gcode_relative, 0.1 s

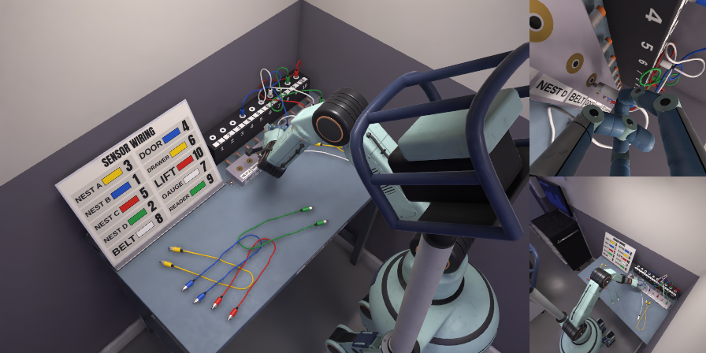R 610 -117 77, 56 -69 -45, 17 -44 88, 15, tips 0 28 100, 8 5 144, -5 8 142. Base. Camera -89 673 1240, 41 -43 -80, -72 -70 0

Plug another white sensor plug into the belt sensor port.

G91 G1 X0.0 Y0.0 Z0.0 A0.0 B-1.3 C-1.5 S13.2
